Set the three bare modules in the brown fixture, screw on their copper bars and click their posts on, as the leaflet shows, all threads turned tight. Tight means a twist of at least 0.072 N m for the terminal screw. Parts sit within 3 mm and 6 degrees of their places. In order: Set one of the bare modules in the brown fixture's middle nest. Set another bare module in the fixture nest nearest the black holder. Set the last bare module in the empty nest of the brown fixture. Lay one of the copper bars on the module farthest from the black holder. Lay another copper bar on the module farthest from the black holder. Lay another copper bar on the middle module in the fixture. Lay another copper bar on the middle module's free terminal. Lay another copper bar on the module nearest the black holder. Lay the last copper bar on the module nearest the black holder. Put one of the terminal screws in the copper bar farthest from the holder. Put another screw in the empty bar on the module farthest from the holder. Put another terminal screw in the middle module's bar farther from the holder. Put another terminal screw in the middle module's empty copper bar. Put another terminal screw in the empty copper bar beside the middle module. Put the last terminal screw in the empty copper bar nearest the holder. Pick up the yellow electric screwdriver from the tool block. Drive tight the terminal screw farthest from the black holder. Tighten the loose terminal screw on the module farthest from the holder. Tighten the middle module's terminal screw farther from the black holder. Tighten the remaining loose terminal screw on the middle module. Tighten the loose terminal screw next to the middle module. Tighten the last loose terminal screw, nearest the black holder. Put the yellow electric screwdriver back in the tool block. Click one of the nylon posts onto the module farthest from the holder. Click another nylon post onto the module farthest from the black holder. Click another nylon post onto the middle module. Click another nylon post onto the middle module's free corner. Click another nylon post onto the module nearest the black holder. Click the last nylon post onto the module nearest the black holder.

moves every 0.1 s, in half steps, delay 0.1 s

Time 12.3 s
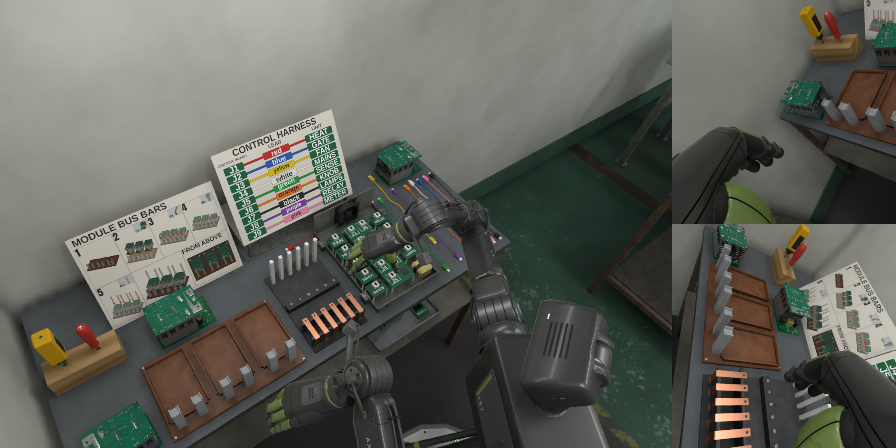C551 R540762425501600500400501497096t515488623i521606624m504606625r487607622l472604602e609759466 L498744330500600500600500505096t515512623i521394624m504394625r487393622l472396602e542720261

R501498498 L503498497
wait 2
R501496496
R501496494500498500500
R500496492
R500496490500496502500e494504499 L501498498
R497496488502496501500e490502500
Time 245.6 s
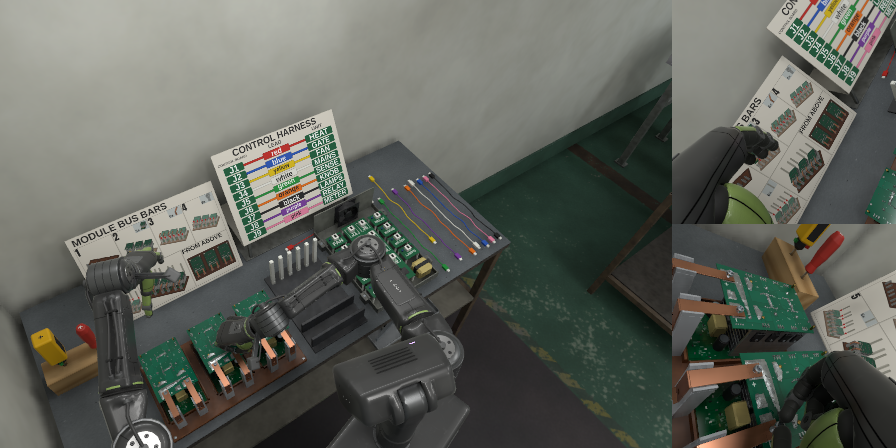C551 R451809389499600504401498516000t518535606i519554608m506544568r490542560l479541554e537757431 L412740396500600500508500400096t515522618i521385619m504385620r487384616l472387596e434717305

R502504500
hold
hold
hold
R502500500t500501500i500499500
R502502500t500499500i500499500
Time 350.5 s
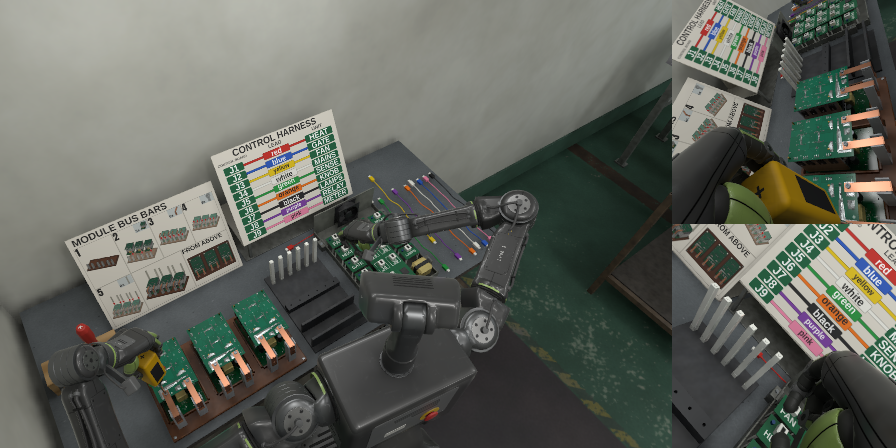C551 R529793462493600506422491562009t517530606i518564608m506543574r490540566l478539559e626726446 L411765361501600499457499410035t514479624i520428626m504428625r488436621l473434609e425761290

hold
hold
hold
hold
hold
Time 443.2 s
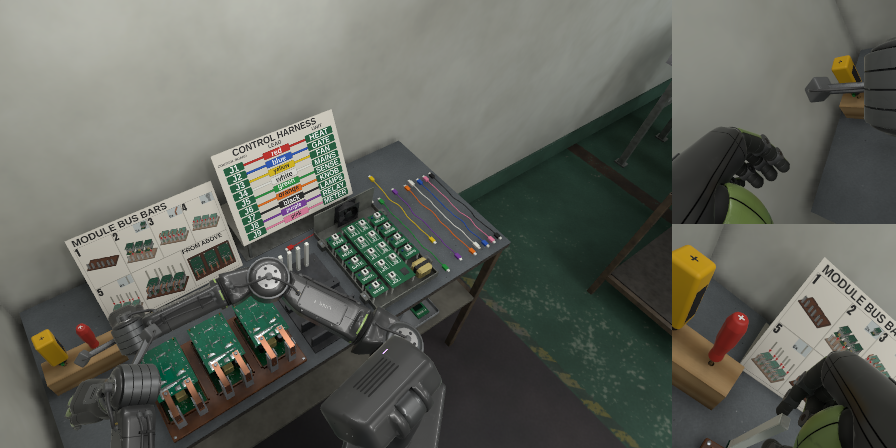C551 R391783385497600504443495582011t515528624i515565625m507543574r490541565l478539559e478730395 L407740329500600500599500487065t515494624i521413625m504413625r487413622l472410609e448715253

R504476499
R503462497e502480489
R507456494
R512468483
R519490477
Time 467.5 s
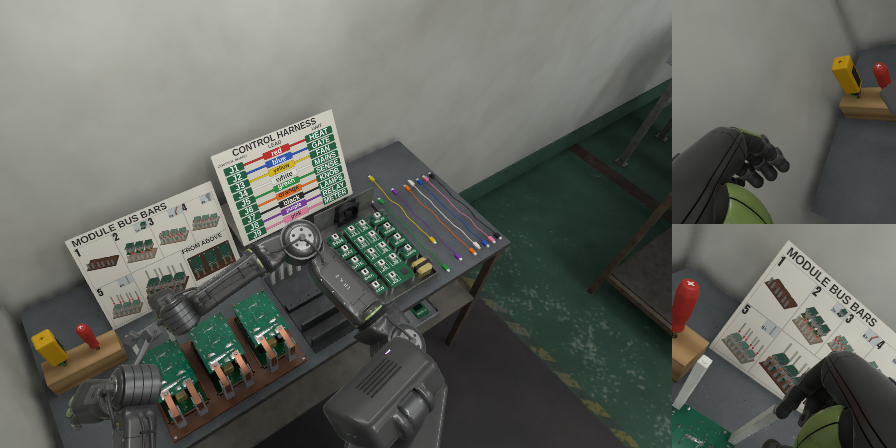C551 R412778394494600504441493581010t515528624i515564625m506543574r490540566l479539560e493722416 L408740329500600500599500487065t515494624i521413625m504413625r487413622l472410609e448715254

Ri499506501
R504518499
R504508499
R502498501i499506501
R493492514
R487490524i500502500
R492504516t500505499i501492498r500500499l500500499e498502499
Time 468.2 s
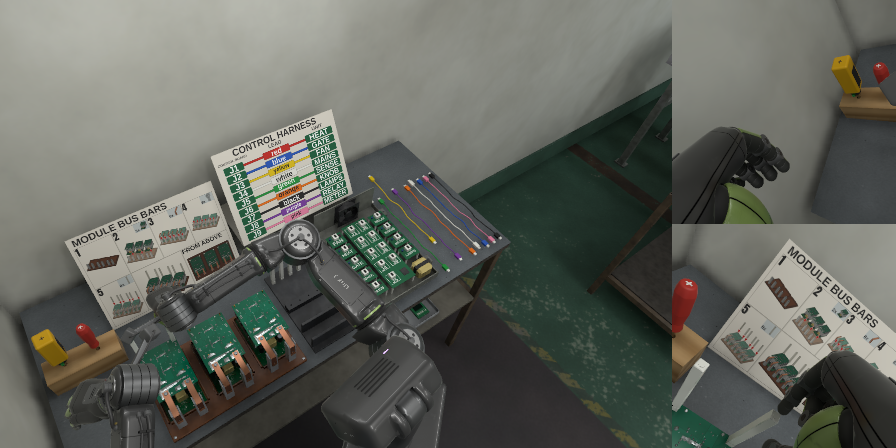C551 R410777397496600504441495581013t515529624i515569626m506543574r490540566l479539560e493722416 L407740329500600500599500487065t515494624i521413625m504413625r487413622l472410609e448715254

R498522507t501509498i502487497m500500497r500500497l500500498
R500528500t500501500i500497500m500501500r499500500l500501500
R502524500t500504499i500496499m500500499r500500499l500501499
R504514499t501506498i501494498m500500497r500500497l500500498
Rt500496501i500502501m500500502r500500501l500500501
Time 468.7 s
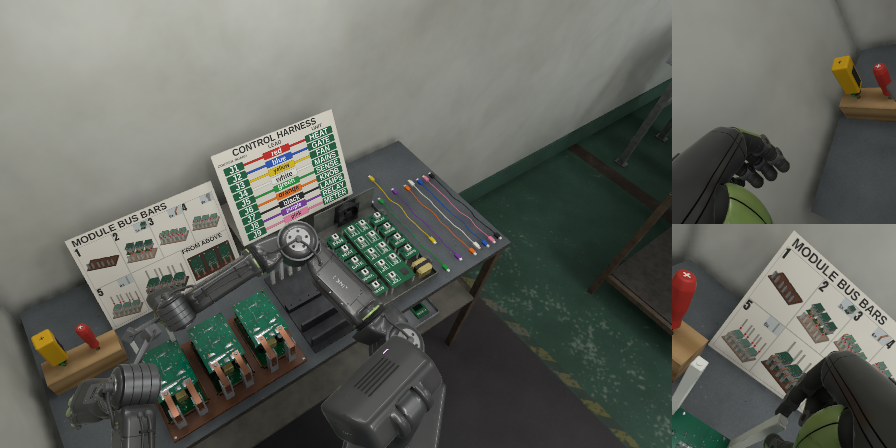C551 R410783398496600503441495581001t515535623i516560624m506543572r490540564l479540558e493725416 L407740329500600500599500487065t515494624i521413625m504413625r487413622l472410609e448715253

Ri499505502m500500502
Rt499492502i499506502m500500502r500500502l500500502
Rt500502501i500496500m500500501r500500501
hold
Rt500506500i501493500
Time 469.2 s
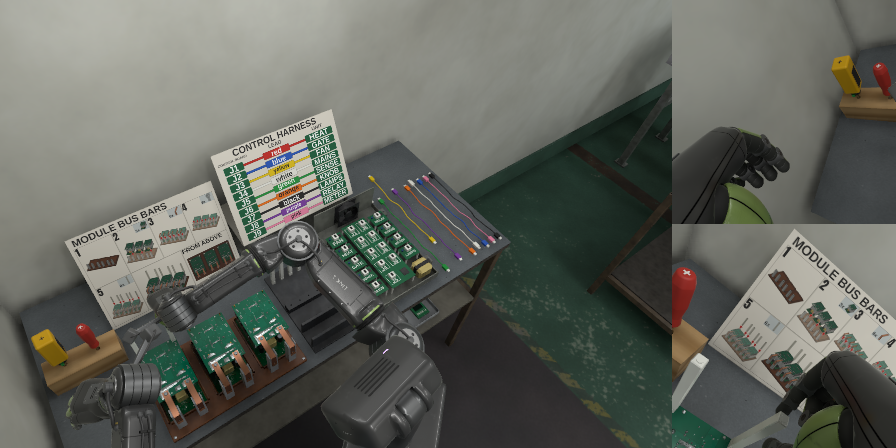C551 R410783398496600503441495581005t515532625i516561626m506543574r490540566l478539560e493725416 L407740329500600500599500487065t515494624i521413625m504413625r487413622l472410609e448715253

Rt500505500i500498500
R501498498t500505500i500500499
Rt500504500i500500499
Rt500501499i500496499
Rt500505498i501490498m500500499r500500499l501500499
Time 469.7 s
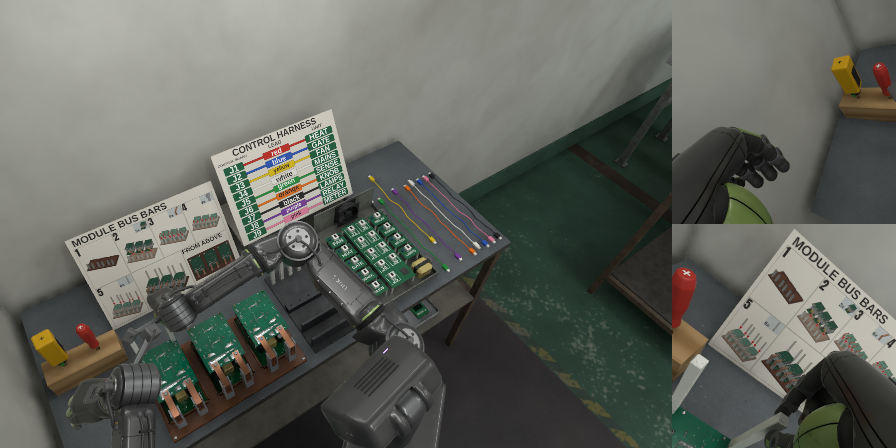C551 R410783398496600503441495581000t515537625i516561625m506543574r490540566l478539560e492725416 L407740329500600500599500487065t515494624i521413625m504413625r487413622l472410609e448715254

Rt501511496i502484496m500500497r500500497l501500497
Rt501515495i503482494
Rm500500497r500500497
R503496497t502515495m500500497r500500497l501500498
R503494497m500500497l501501498
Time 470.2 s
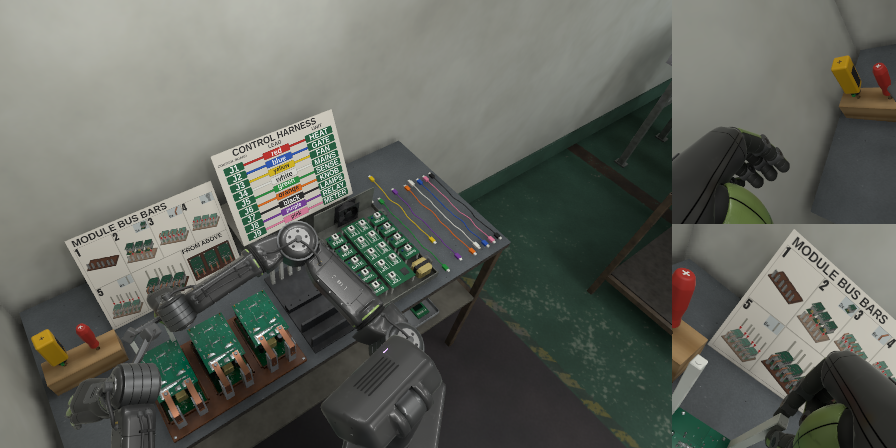C551 R410783398496600504441495581000t515538624i516558626m506543570r490540562l479539556e493725416 L407740329500600500599500487065t515494624i521413625m504413625r487413622l472410609e448715254

R501492498m500500497r500500497l501501498
R501490498m500500497r500500497l500500498
hold
Rt501515494m500500497r500501497l500500498
hold
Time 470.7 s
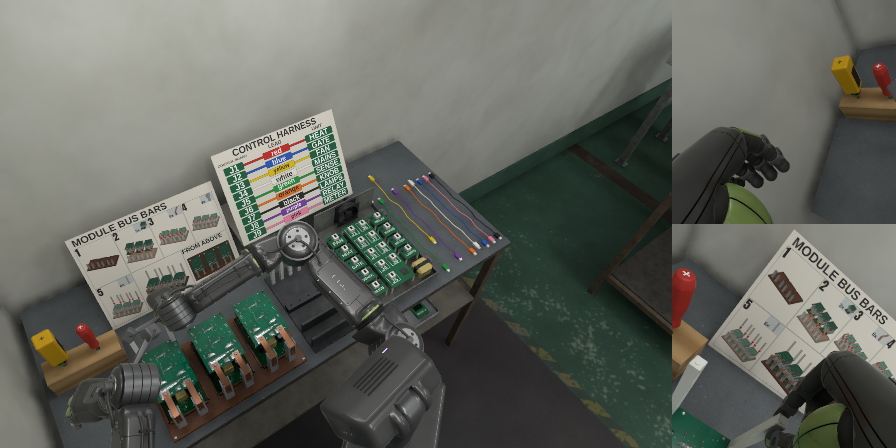C551 R410783398496600503441495581000t515537624i516558626m507544566r490540558l479540553e493724416 L407740329500600500599500487065t515494624i521413625m504413625r487413622l472410609e448715253

Rm500500497l500501498
Rt501512496i502488496
R503498497t500504499i500496499m500500501l500500501
R503500497t500499500i500501500r500500501
Rt500497500i500503500
Rt500495500i499504499
